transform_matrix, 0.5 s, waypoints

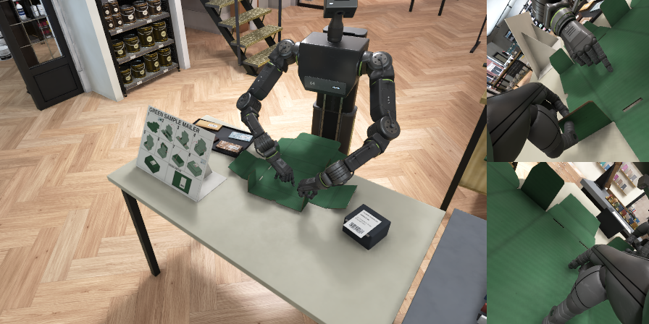R 496 -18 12, 0 1 -100, 11 99 1, 55, tips 13 -8 104, 13 82 106, 5 37 59, -8 34 52, -17 33 47. L 605 114 63, 7 -8 -99, -7 99 -8, 0, tips 14 -31 90, 16 -43 91, 6 -38 53, -9 -35 47, -18 -35 43. Base. Camera 1547 427 1023, -67 -41 -62, -50 87 -5
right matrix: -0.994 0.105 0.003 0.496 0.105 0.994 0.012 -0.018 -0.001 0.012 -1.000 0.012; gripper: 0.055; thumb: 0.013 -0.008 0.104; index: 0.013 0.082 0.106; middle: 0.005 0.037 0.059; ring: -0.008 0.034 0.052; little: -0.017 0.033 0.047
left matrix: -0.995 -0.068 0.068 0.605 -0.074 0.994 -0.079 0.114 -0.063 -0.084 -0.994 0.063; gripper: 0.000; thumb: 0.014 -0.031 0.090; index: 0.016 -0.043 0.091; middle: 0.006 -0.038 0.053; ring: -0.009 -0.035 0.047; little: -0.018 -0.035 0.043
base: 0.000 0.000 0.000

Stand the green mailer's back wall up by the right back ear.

right matrix: -0.994 0.105 -0.002 0.496 0.105 0.994 0.004 -0.020 0.003 0.004 -1.000 -0.001; gripper: 0.038; thumb: 0.013 0.013 0.107; index: 0.013 0.065 0.108; middle: 0.005 0.037 0.054; ring: -0.008 0.034 0.049; little: -0.018 0.034 0.044
left matrix: -0.980 -0.071 0.185 0.550 -0.085 0.994 -0.068 0.112 -0.179 -0.082 -0.980 0.071; thumb: 0.017 -0.047 0.080; index: 0.019 -0.029 0.081
